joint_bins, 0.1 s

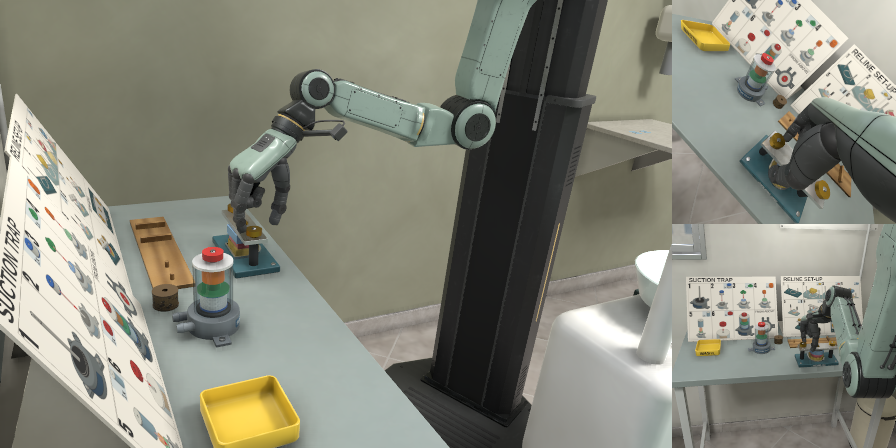R joints 31 3 104 14 -72 -23, 543 -203 914, 0 0 -100, 99 -15 0, 30, tips 19 24 149, 18 95 151, 8 52 89, -13 48 80. Torso joints 771. Base. Camera 1211 528 1325, -71 -59 -38, -65 75 7

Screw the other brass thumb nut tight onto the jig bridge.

130 131 127 135 123 118 60 128 128 128 128 127 128 128 128 128 128 128 128 128 128 128 128
